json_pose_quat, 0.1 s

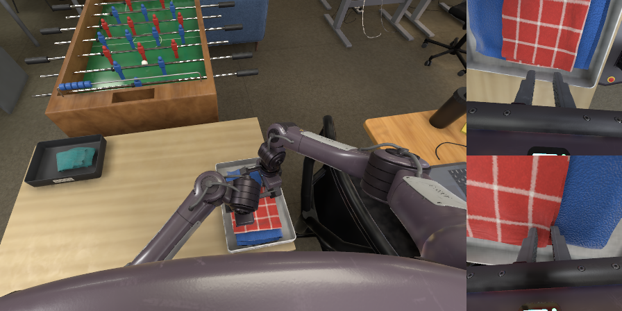R 456 -155 29, -10 -2 -99, 96 26 -10, 19. L 344 -42 137, 17 2 -98, -98 -9 -17, 26. Base. Camera 123 -6 815, 52 -4 -85, -7 -100 0
{"right": {"position": [0.456, -0.155, 0.029], "rotation": [0.033, -0.606, -0.794, 0.039], "gripper": 0.019}, "left": {"position": [0.344, -0.042, 0.137], "rotation": [0.064, -0.737, 0.670, -0.059], "gripper": 0.026}, "base": [0.000, 0.000, 0.000]}

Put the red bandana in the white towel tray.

{"right": {"position": [0.458, -0.154, 0.027], "rotation": [0.031, -0.606, -0.794, 0.043], "gripper": 0.012}, "left": {"position": [0.344, -0.042, 0.138]}}
